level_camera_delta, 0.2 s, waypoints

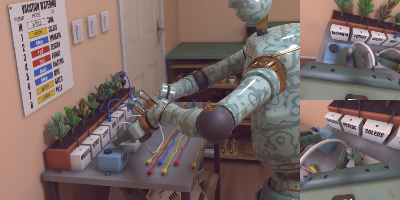R -116 579 1475, -72 62 -32, -40 0 92, 20. L -138 548 1354, -77 55 33, 39 -1 92, 20. Base. Camera 632, -2 29 96, 100 6 0

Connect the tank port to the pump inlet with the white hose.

R504498501 L502497499500500501507 B500500500
